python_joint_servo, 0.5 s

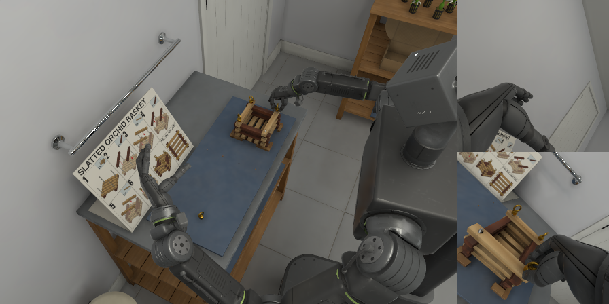R joints -24 52 18 103 48 -51 10, 414 -485 123, 1 -1 -100, 99 -14 1, 8, tips 13 28 105, 20 48 106, 5 49 105, -9 36 47, -18 36 43. L joints 33 23 -6 100 104 -45 29, 567 115 510, -7 -99 15, -95 2 -30, 81, tips 13 10 103, 18 -89 104, 3 -89 105, -11 -90 102, -24 -88 86. Torso joints 803. Base. Camera 280 551 1195, 19 -57 -80, -95 -30 0
right.servo_j([-0.422, 0.915, 0.308, 1.802, 0.834, -0.882, 0.183])
right.gripper.move(0.008)
right.move_thumb(0.013, 0.028, 0.105)
right.move_index(0.020, 0.048, 0.106)
right.move_middle(0.005, 0.049, 0.105)
right.move_ring(-0.009, 0.036, 0.047)
right.move_little(-0.018, 0.036, 0.043)
left.servo_j([0.575, 0.394, -0.104, 1.740, 1.810, -0.779, 0.511])
left.gripper.move(0.081)
left.move_thumb(0.013, 0.010, 0.103)
left.move_index(0.018, -0.089, 0.104)
left.move_middle(0.003, -0.089, 0.105)
left.move_ring(-0.011, -0.090, 0.102)
left.move_little(-0.024, -0.088, 0.086)
torso.move(0.803)
base.move(0.000, 0.000, 0.000)

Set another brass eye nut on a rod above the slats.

right.servo_j([-0.414, 0.907, 0.292, 1.787, 0.827, -0.866, 0.176])
right.gripper.move(0.000)
right.move_thumb(0.013, 0.041, 0.101)
right.move_index(0.018, 0.041, 0.103)
right.move_middle(0.005, 0.042, 0.101)
right.move_ring(-0.009, 0.035, 0.047)
